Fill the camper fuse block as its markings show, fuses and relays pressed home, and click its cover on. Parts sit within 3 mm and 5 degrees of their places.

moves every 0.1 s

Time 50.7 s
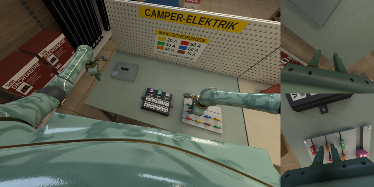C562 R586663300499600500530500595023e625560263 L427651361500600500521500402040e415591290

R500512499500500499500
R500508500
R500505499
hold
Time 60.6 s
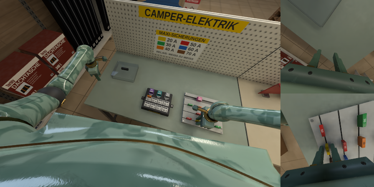C562 R596667283500600500531500595023e632559250 L427651361500600500521500402040e415591290

R500500500500500500477
hold
hold
hold
R500499500
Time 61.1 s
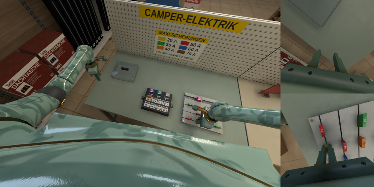C562 R596667283500600500531500595008e632559250 L427651361500600500521500402040e415591290

R500494500e502494500
R500488500e503491499
R499481500
R496474501
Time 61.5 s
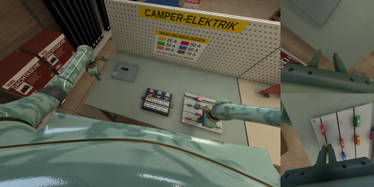C562 R596661284500600501531499595008e633556249 L427651361500600500521500402040e415591290

R488471506
R478472512
R467481520
R459491525
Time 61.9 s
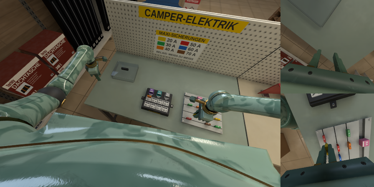C562 R584651291500600500531500595008e632552254 L427651361500600500521500402040e415591290

R456497526
R456499526e472507541
R456500526500499501500
R456499526
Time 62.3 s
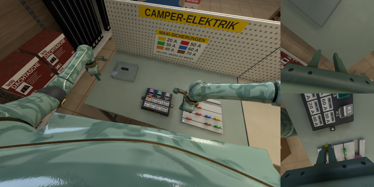C562 R565650302500600500530500595008e620555271 L428651361500600500521500402040e415591290

R456499526
R456499526
R456499526
R457500525
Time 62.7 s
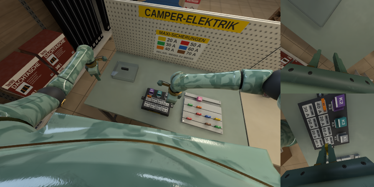C562 R546650314500600500530500595008e604559285 L428651361500600500521500402040e415591290

R459502523
R464503520
R473507516
R481511512
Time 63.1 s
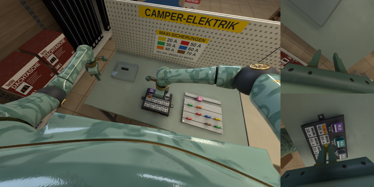C562 R532653323500600500530500595008e589562291 L428651361500600500521500402040e415591290

R489513506
R496513502
R500510500
R501506500
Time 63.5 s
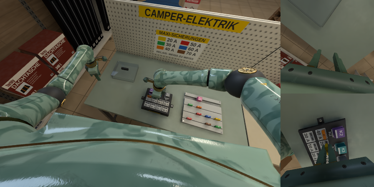C562 R530658324500600501530500595008e584566291 L428651361500600500521500402040e415591290

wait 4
R500500500
hold
hold
hold
R500502499
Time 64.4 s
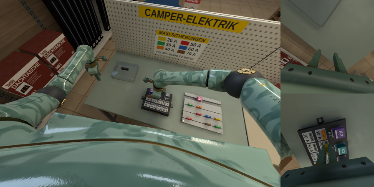C562 R530658324500600501530499595008e583567291 L428651361500600500521500402040e415591290

R500504499499500500500
R500505499
R500506499
R500508499
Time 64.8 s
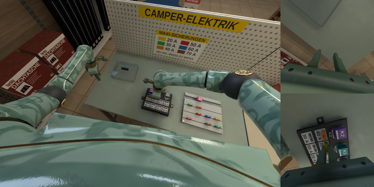C562 R530661324500600499530501595008e582569290 L428651361500600500521500402040e415591290

R500509500
R500512500
R500513500
R501515500
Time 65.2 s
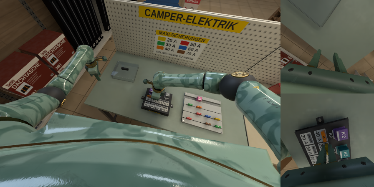C562 R530663324500600500530500595008e581570291 L427651362500600500521500402040e415591291

R501514500
R501514500
hold
R501508500
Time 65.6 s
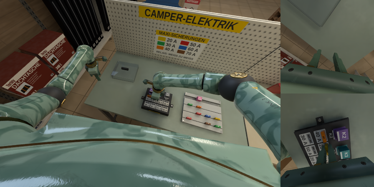C562 R530663325500600500530500595008e581571291 L428651362500600500521500402040e415591291

R501502500
R501501500
hold
hold
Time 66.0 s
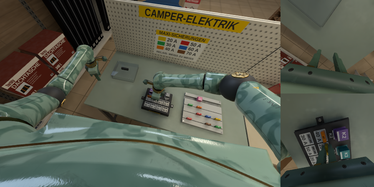C562 R530663324500600500530500595008e581570290 L428651361500600500521500402040e415591290

hold
R500500500500500500515
hold
hold
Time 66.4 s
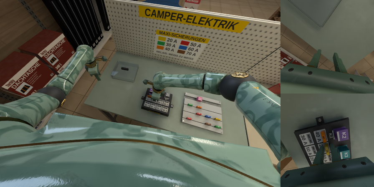C562 R530663324500600500530500595023e581570290 L427651361500600500521500402040e415591290

hold
hold
R501499500e499496502
R501497500
R500493500
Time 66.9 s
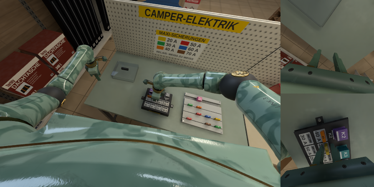C562 R530663324500600500530500595023e581569290 L427651361500600500521500402040e415591290

R501489498
R506484496
R514482494
R527488490
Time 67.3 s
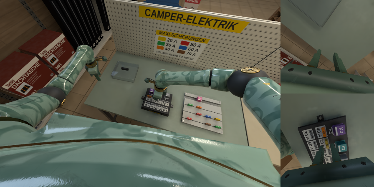C562 R533657322500600500530500595023e587565291 L428651361500600500521500402040e415591290

R538494486
R545498482
R549499481
R550500481
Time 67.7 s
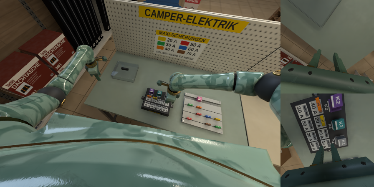C562 R551655315500600500530500595023e604562283 L427651361500600500521500402040e415591290

R551500480500501499500
R551500480e535489473
R550500480500500500500
R550500481
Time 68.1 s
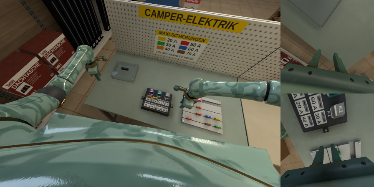C562 R574655307500600500531500595023e620557271 L427651361500600500521500402040e415591290

R550500480
R550500480
R549500481500500499500
R546500482
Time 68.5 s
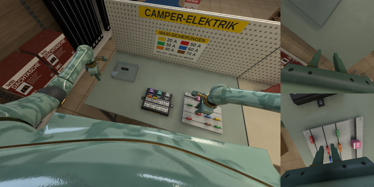C562 R595655298500600500531500595023e631554255 L427651361500600500521500402040e415591290

R541501484
R534503487
R526504490
R517507494
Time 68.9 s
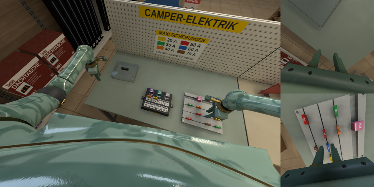C562 R611656292500600500531500595023e636552246 L427651361500600500521500402040e415591290

R510509496
R505508498
R502505499
R500503500
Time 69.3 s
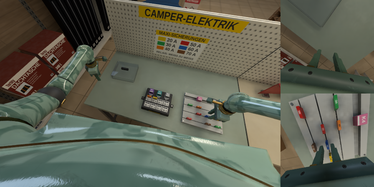C562 R614660291500600500531500595023e635553245 L427651361500600500521500402040e415591290

hold
hold
hold
hold
R499505500501500500500e499500503
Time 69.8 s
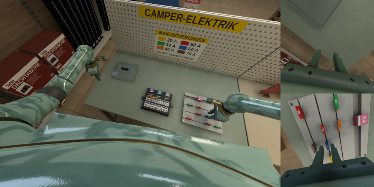C562 R613660291500600500531500595023e635553246 L427651361500600500521500402040e415591290

R499511500e497504506
R500513500500500501500e496506506
R500512500
R500509500
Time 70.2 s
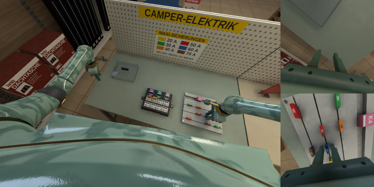C562 R613666291499600500530500595023e634556248 L427651361500600500521500402040e415591290

R500506499
hold
hold
R500499500500500500477
hold
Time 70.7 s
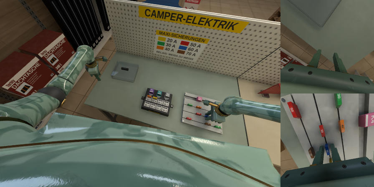C562 R613667291499600500530500595023e633556249 L427651361500600500521500402040e415591290

hold
hold
hold
R500494500
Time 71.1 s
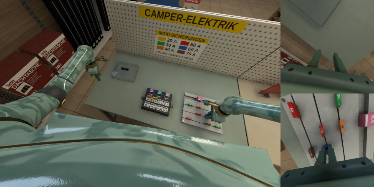C562 R613667291500600500530500595008e633556249 L427651361500600500521500402040e415591290

R499488500
R498480500
R496474500
R486471505
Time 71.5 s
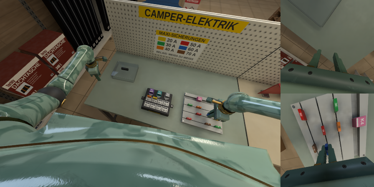C562 R612657292500600500531500595008e636552246 L427651361500600500521500402040e415591290

R475473510
R463482514
R454492517
R452497519e483506536
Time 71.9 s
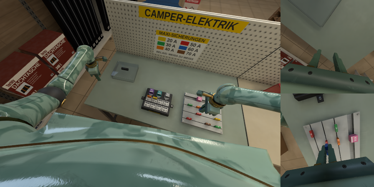C562 R595651298500600500531500595008e633551252 L428651361500600500521500402040e415591290

R451499519e479506538
R451500519
R451499519
R451499518
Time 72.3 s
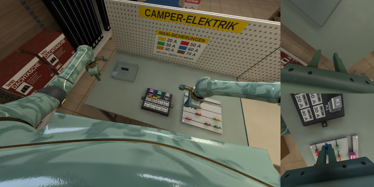C562 R573651307500600500531500595008e623555269 L427651361500600500521500402040e415591290

R451500518
R452500519
R452499519
R455501517
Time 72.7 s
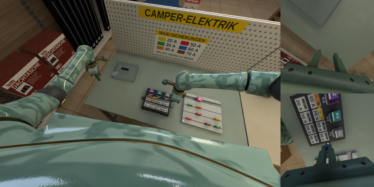C562 R552651316500600500531500595008e608559282 L428651361500600500521500402040e415591290

R461503514
R470507511
R478511508
R488513505
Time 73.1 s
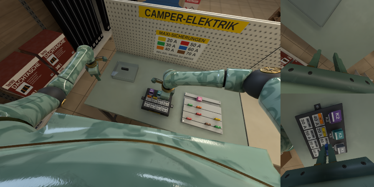C562 R540655320500600500530500595008e595563288 L428651361500600500521500402040e415591290

R495513502
R499510500e495504501
R500506499
R500502500
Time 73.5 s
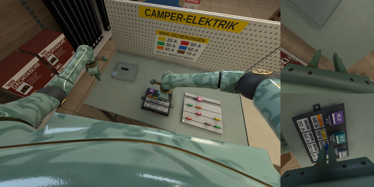C562 R539658321500600501530499595008e592565289 L428651361500600500521500402040e415591290

hold
hold
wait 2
R500501499499499500500
R500503499
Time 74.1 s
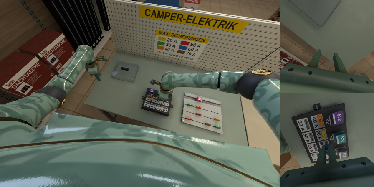C562 R540659321500600500530500596008e592565288 L427651361500600500521500402040e415591290

R500505499
R500506499
R500508499
R500509500
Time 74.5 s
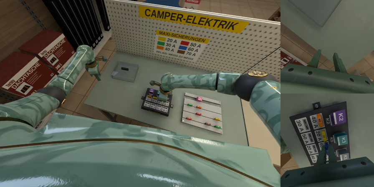C562 R539662321500600500530500596008e591567288 L428651361500600500521500402040e415591290

R501511500
R501513500
R501515499
R501514499
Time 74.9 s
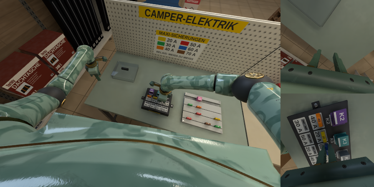C562 R539663321500600500530500595008e590569289 L428651362500600500521500402040e415591291

hold
hold
R501508499
R501502499
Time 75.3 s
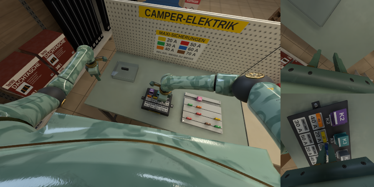C562 R540663321500600500530500595008e590568288 L428651361500600500521500402040e415591290

R501501500
hold
hold
hold
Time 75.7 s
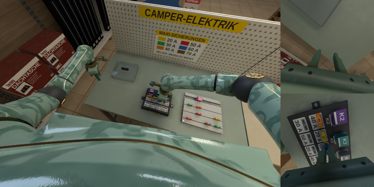C562 R540663321500600500530500595008e590568288 L428651361500600500521500402040e415591290

R501500500500500500515
hold
hold
hold
hold
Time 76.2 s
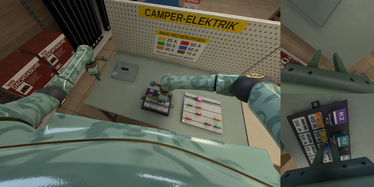C562 R540663321500600500530500595023e590568288 L427651361500600500521500402040e415591290

R500499499
R500497499
R500493500
R501489500
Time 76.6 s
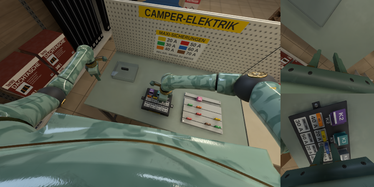C562 R540661320500600500530500595023e591568288 L427651361500600500521500402040e415591290

R506484499
R513483497
R526488495
R537494494
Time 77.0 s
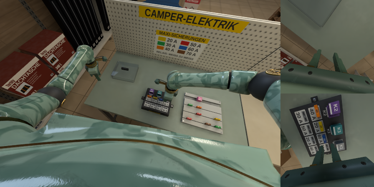C562 R548655319500600500530500595023e599563286 L428651361500600500521500402040e415591290

R545498492
R549499492
R550500492e531490479
R549500491
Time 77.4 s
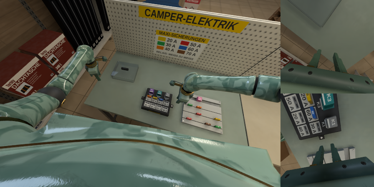C562 R569655316500600500530500595023e613560278 L427651361500600500521500402040e415591290

R546500492
R540502493500501499500
R533503494
R526505495
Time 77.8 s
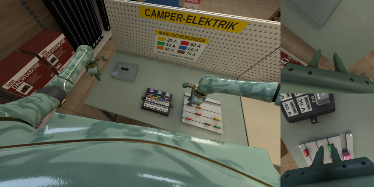C562 R586656312500600500531500595023e622557269 L427651361500600500521500402040e415591290

R518507497
R510509498
R504508499
R501505500
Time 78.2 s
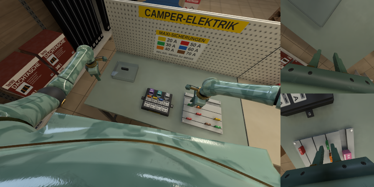C562 R590660312500600500531500595023e623559267 L427651361500600500521500402040e415591290

R499502500
hold
hold
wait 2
R501505500
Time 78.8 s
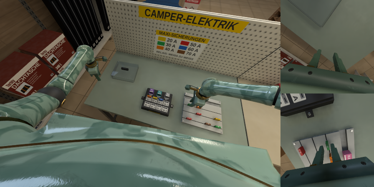C562 R589660312500600500531500595023e623559267 L427651361500600500521500402040e415591290

R501511500500499500500
R501514500
R500512500
R500508500
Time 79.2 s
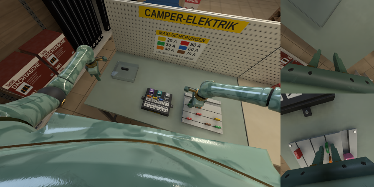C562 R590665312500600500530500595023e621563267 L427651361500600500521500402040e415591290

R500505499
R500502499
R500501500
R500500500
